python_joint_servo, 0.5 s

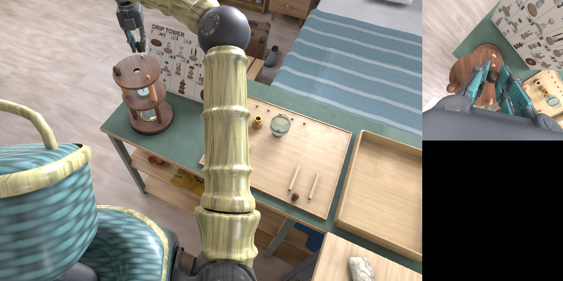R joints 119 3 55 62 132 79 39, 886 102 368, -1 0 -100, 11 -99 0, 23. Torso joints 688. Camera 1 -215 1065, 54 3 -84, 3 -100 -2
arm.servo_j([2.078, 0.050, 0.961, 1.084, 2.309, 1.378, 0.681])
arm.gripper.move(0.023)
torso.move(0.688)

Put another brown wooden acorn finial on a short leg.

arm.servo_j([2.071, 0.054, 0.958, 1.095, 2.302, 1.364, 0.686])
arm.gripper.move(0.000)
